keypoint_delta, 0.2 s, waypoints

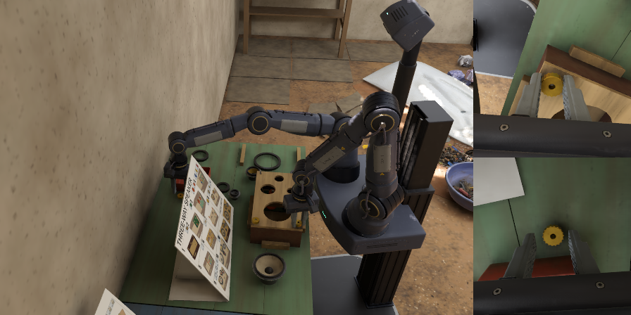R -219 1169 1281, -2 99 -10, -99 0 15, 37. L 220 1096 1042, 1 100 -1, -98 0 -22, 24. Base. Camera 1209, 0 61 79, 100 -1 0

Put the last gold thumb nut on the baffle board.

R500519500500500500500500500 L499502500523499506477500495 B500500500
